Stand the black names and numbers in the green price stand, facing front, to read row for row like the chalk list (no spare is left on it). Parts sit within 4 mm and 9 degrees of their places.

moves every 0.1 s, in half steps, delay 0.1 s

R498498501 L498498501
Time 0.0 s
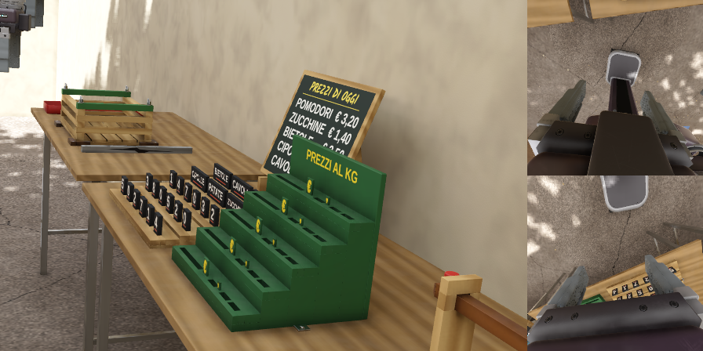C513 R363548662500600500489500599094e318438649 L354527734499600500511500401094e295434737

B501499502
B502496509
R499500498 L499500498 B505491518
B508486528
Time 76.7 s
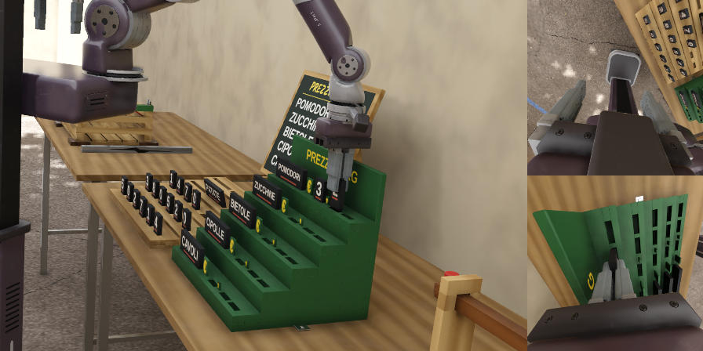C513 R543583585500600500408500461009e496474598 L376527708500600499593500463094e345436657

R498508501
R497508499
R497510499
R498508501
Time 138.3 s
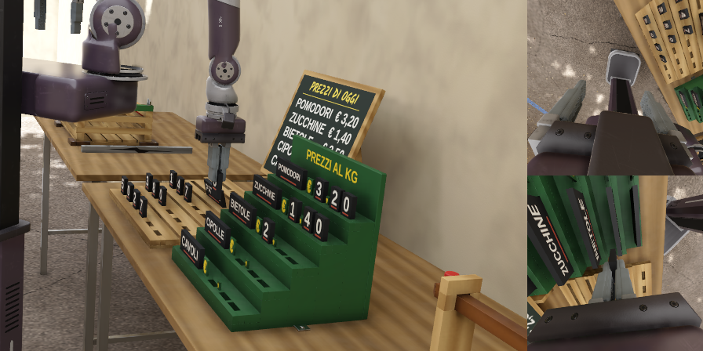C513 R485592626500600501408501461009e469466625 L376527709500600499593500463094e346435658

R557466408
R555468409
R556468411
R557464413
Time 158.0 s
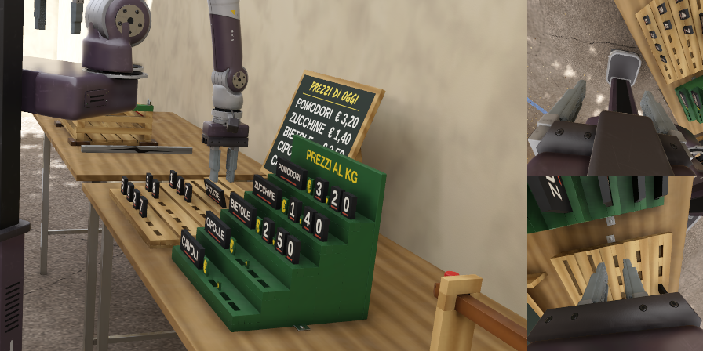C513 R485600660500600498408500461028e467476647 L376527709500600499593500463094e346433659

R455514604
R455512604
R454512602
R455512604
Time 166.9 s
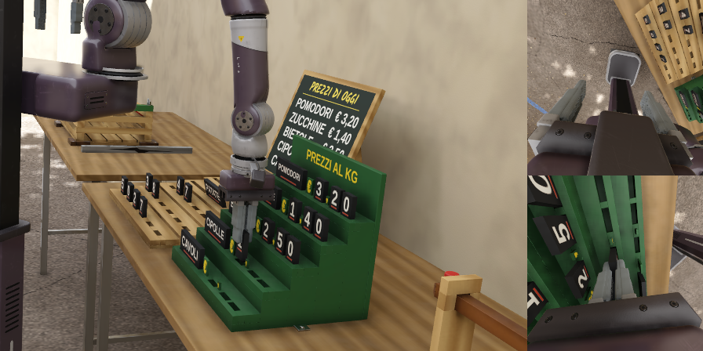C513 R501611585500600500408500462009e484485592 L376527708500600499593500463094e346434658

R498508501
R498510501
R498510501
R498510501
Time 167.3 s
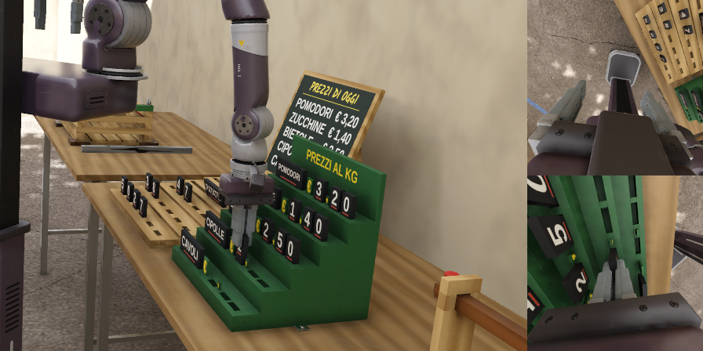C513 R500613585500600500408500462009e484487592 L376527708500600499593500463094e346434658

R496510502
R496510502
R498508501
hold
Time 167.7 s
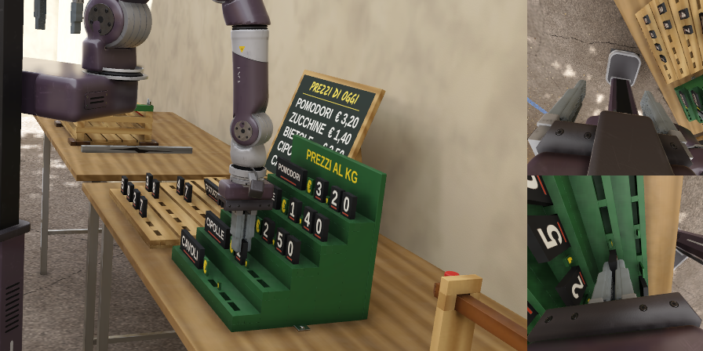C513 R500615585500600500408500462009e485489592 L376527708500600499593500463094e346434658

hold
R498498501500500500519
hold
hold
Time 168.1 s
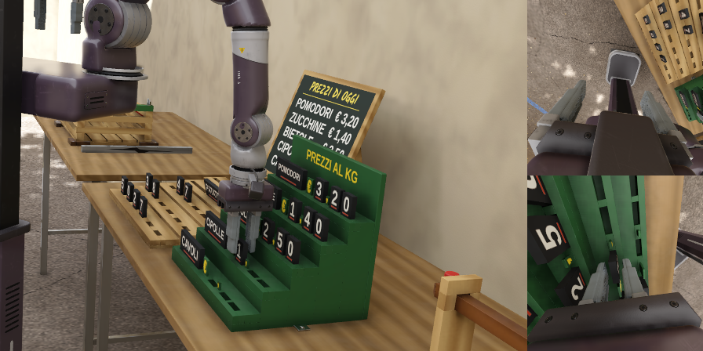C513 R500616585500600500408500462028e485490592 L376527708500600499593500463094e346434658

hold
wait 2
R498490501
R498466501
R496440506
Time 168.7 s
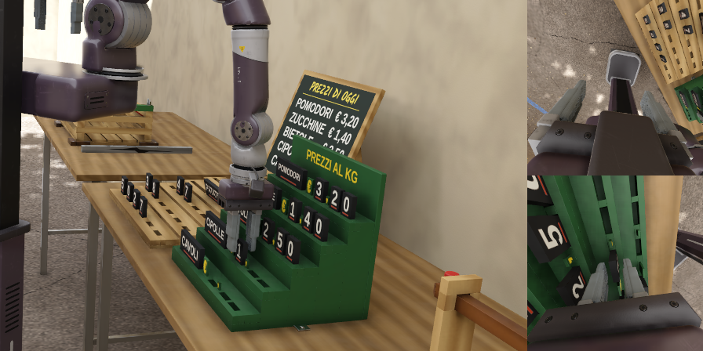C513 R500614585499600500408500462028e485489592 L377527708500600499593500463094e346434658

R487428530
R478430558
R470448584
R464470600
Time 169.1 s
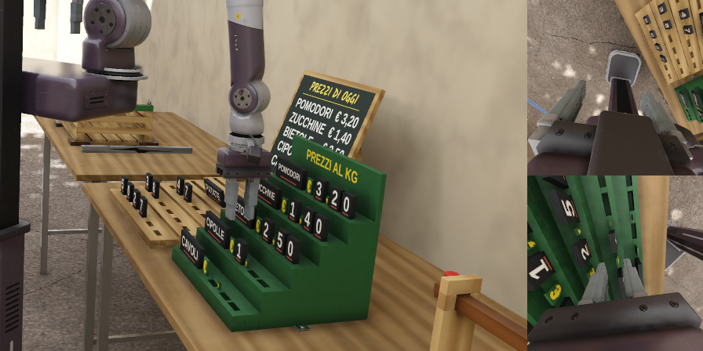C513 R498600593500600500408500462028e480476598 L376527708500600500593500463094e346434658

R464488604
R462496605e479494575 Le500498500
R462502605e465502577 Le500496500
R460504606e460506577 Le501496502
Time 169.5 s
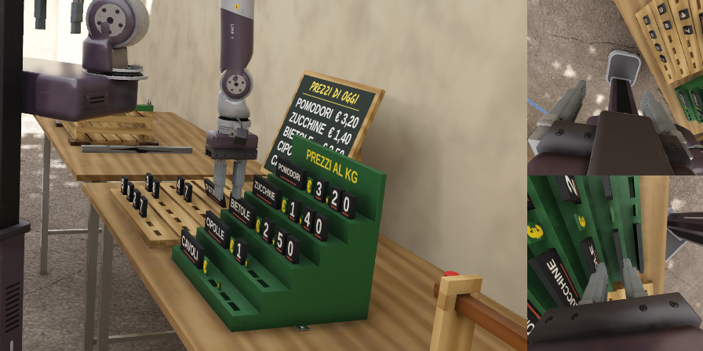C513 R490597615500600499408500462028e477471614 L377527708500600500593500463094e346434658

R456506606e464508576
R455506604e472506574
R452506603e473504576
R450504602e468504574 Le500498500
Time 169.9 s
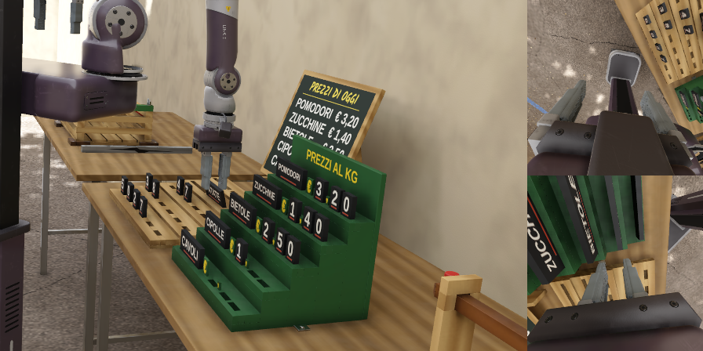C513 R482599637500600499408500462028e469472631 L376527708500600499593500463094e346434658

R444506600
R438506596
R431506595
R427504590
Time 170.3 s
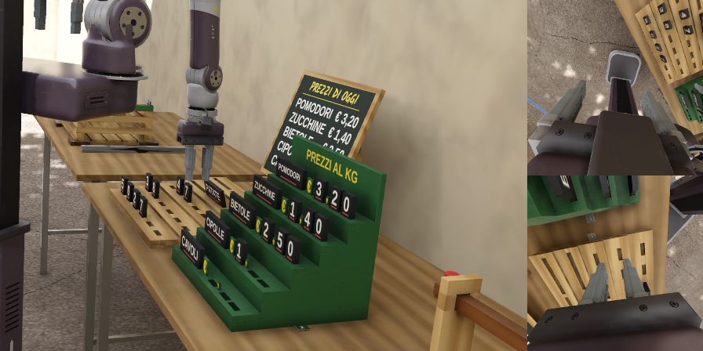C513 R470600658500600499408500462028e461474646 L376527709500600499593500463094e346434658

R421504582
R414506576
R411514569
R413526564503500503500
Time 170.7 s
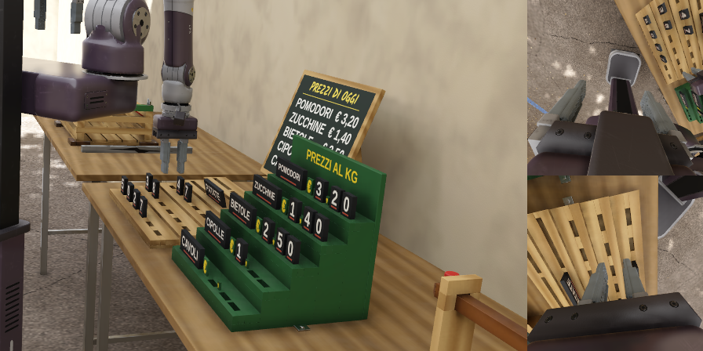C513 R454602676501600498408500462028e449476659 L376527709500600499593500463094e346434658

R424550554
R438574543
R461586526
R481588511
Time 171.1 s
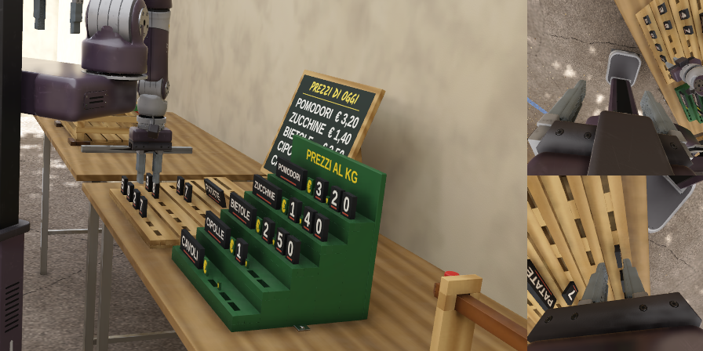C513 R439614686500600499408500462028e438486670 L376527709500600499593500463094e346434658

R493566503e497566508 Le500498500
R498542501e499544492 Le501496502
R499520498e498522495
Re497506499
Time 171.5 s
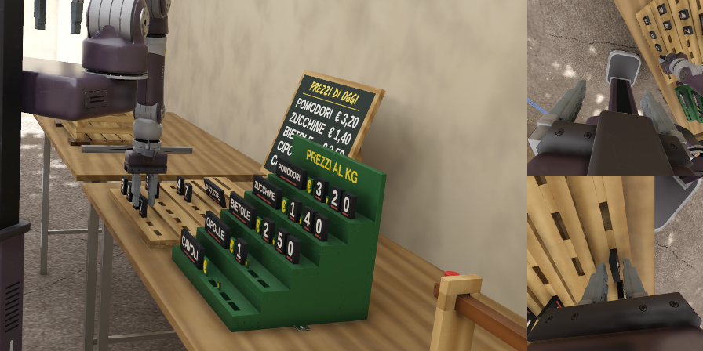C513 R438627687500600499408500462028e437500674 L376527709500600499593500463094e346434658

hold
hold
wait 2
R501498497
hold
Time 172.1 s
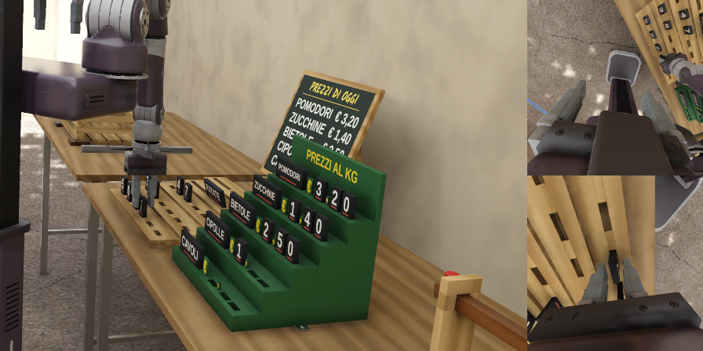C513 R438628687500600500408500462028e437501673 L376527709500600499593500463094e346434659

hold
hold
R499500498500500500472
hold
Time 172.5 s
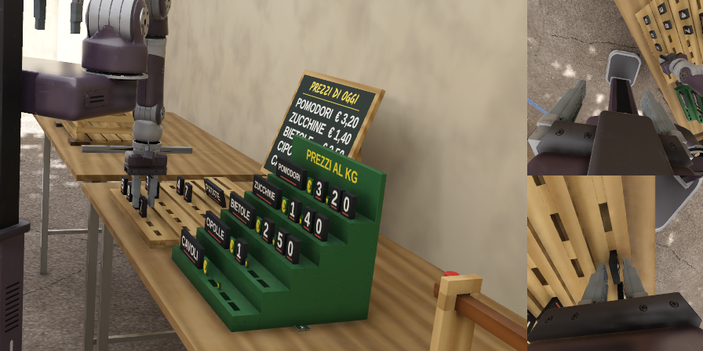C513 R438628687500600500408500462028e437501673 L376527709500600499593500463094e346434659

hold
hold
R501496497
R501494497
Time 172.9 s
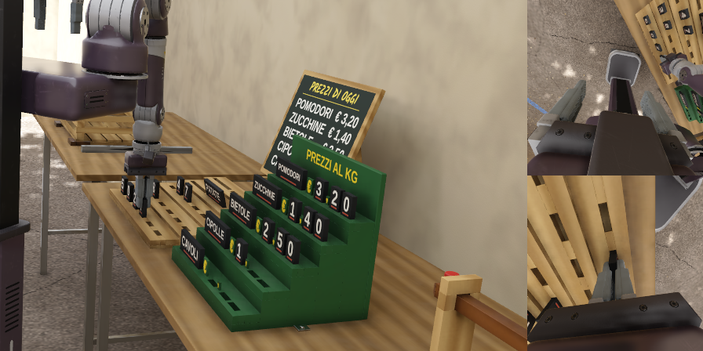C513 R438628687500600500408500462009e437501673 L376527709500600499593500463094e346434659

R499480498
R499454498
R503428492
R509408485
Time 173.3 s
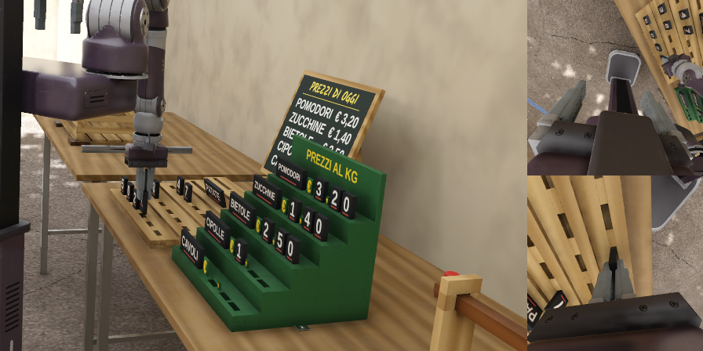C513 R438621687500600500408500462009e437496672 L376527709500600499593500463094e346434659

R524408470
R543424450
R560448433
R570472422
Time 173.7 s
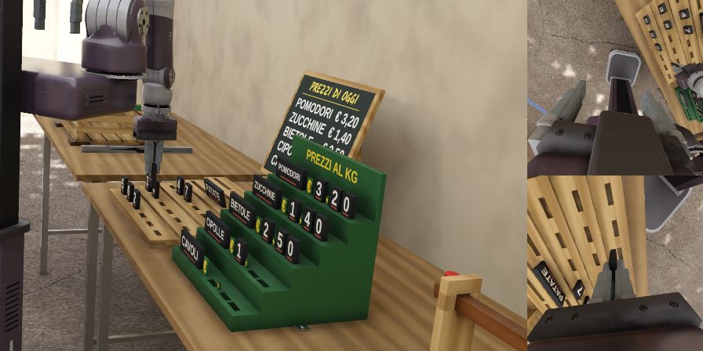C513 R445603680499600501408500461009e440479663 L376527709500600499593500463094e346434659

R572486417
R573490414
R573490414
R575490413
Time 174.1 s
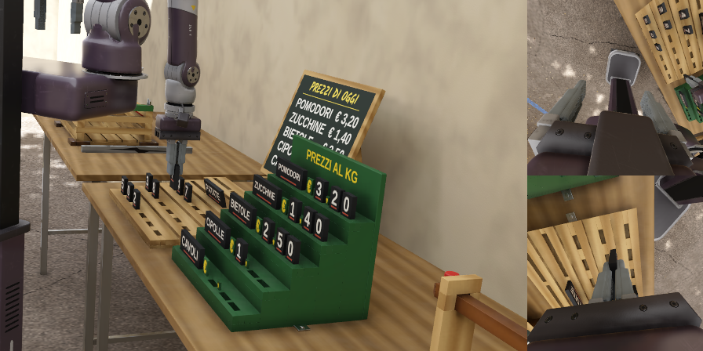C513 R460599662499600501408499462009e451474651 L376527709500600499593500463094e346434659

R572490412498500496500
R572490412
R570490411
R567488410e535496436
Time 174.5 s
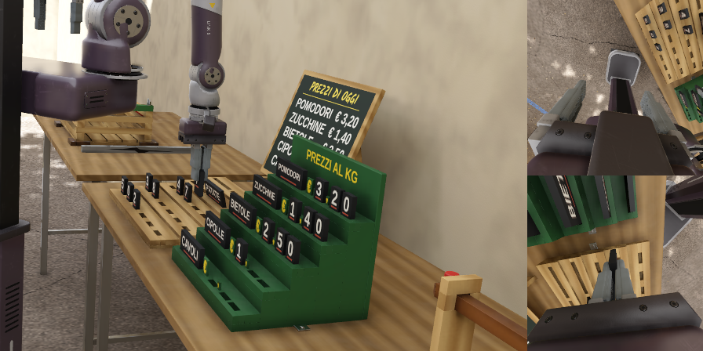C513 R476597644500600501408500462009e462471638 L376527709500600499593500463094e346434659

R563488406e528496435
R557488404e525498438
R555488403e519500441 Le500498500
R552488402
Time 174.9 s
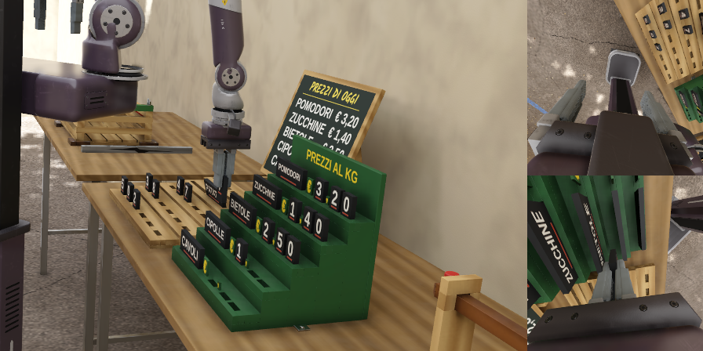C513 R489595625500600502408500462009e468470624 L376527708500600499593500463094e346434658

R547488400
R543488397
R536488396
R534486395
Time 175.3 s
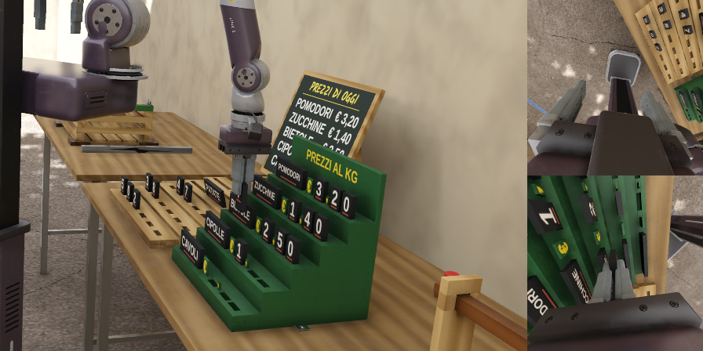C513 R499592604500600502408501462009e471471610 L376527708500600499593500463094e346434658

R529486395
R524488393
R520506399
R516536414
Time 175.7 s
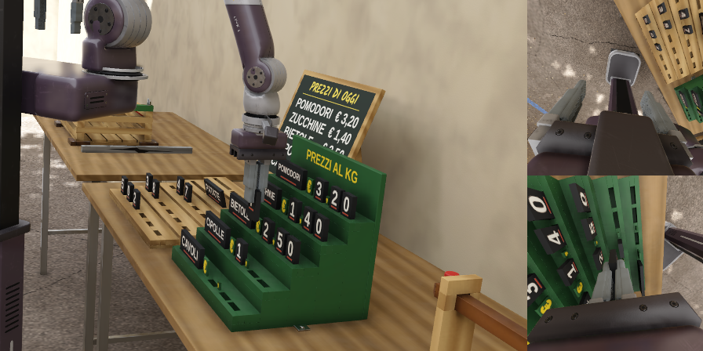C513 R505590581500600502408501462009e472472598 L376527708500600499593500463094e346434658

R511564438
R506580464
R502576484
R498554496497500499500
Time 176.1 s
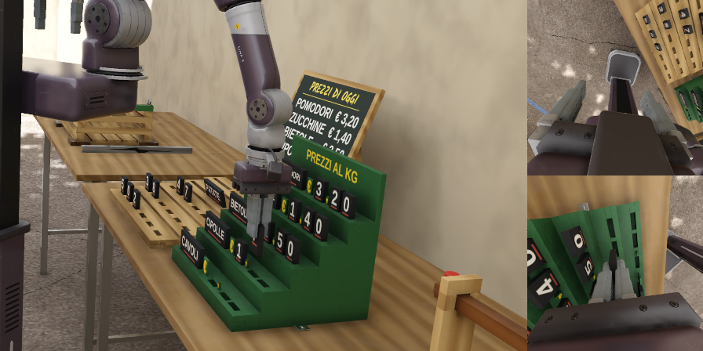C513 R507605570499600501408500462009e478484588 L377527708500600499593500463094e346434658

R496528502
R498510501
hold
hold
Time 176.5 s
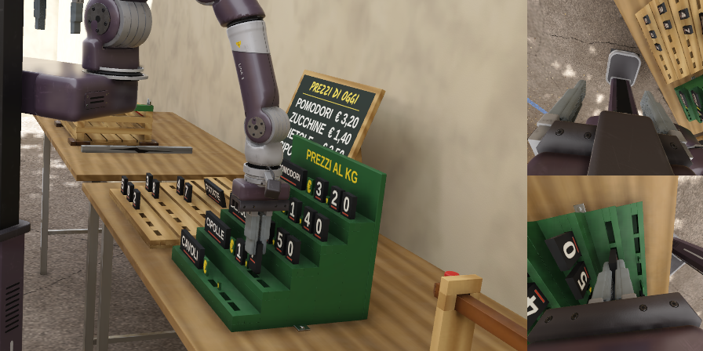C513 R507611569500600500408500462009e480491586 L376527708500600499593500463094e346434658

hold
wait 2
R497496503
hold
R497498503
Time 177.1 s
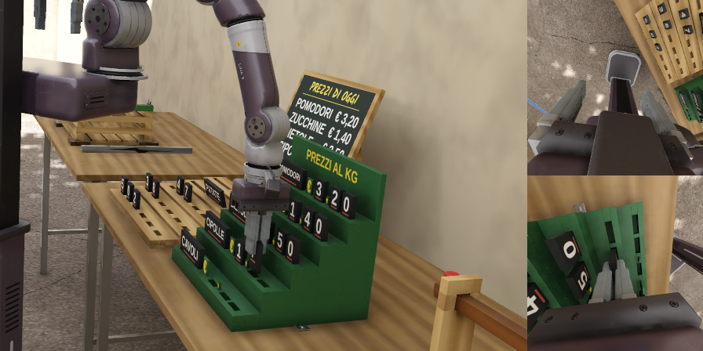C513 R507611569500600500408500462009e480490586 L376527708500600499593500463094e346434658

hold
hold
hold
R497502499
R497508499
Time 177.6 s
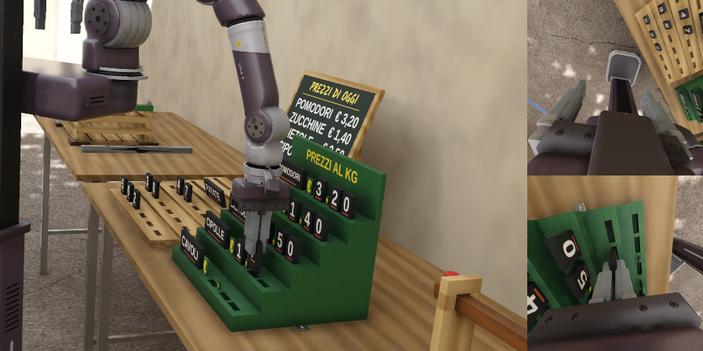C513 R507611570500600500408500462009e480490586 L376527708500600499593500463094e346434658

R498510501
R500510500
R498510501
R498508501
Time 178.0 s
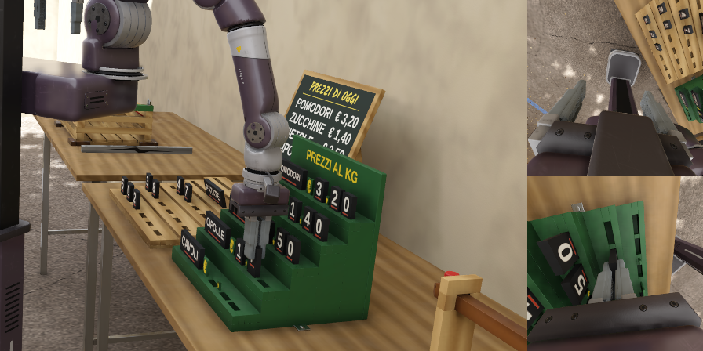C513 R507613569500600500408500462009e480492586 L376527708500600499593500463094e346434658

R498508501
R498510501
R498508501
hold
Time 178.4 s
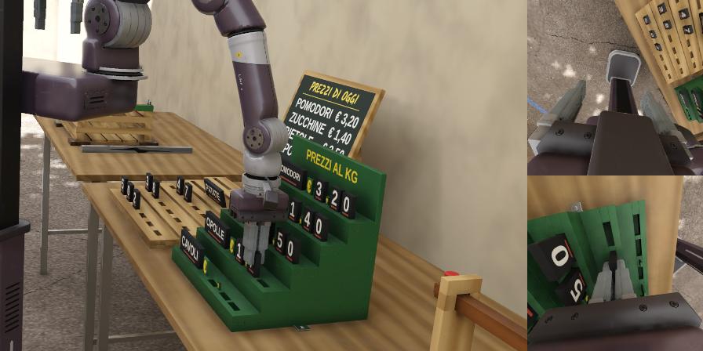C513 R507616569500600500408500462009e481495585 L376527708500600499593500463094e346434658

hold
R498498501500500500519
hold
hold
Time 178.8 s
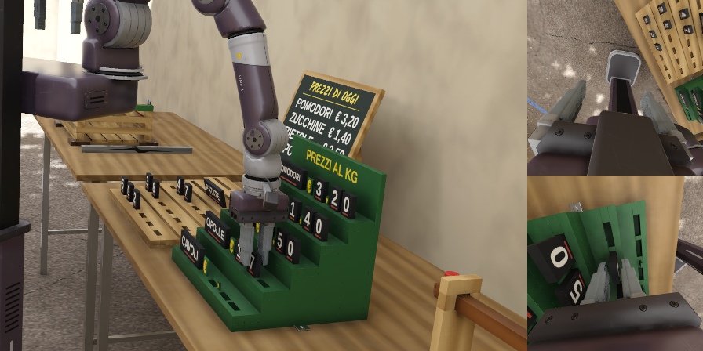C513 R507616569500600500408500462028e481495585 L376527708500600499593500463094e346434658

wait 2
R499496503
R499494503
R498478501
R496458502
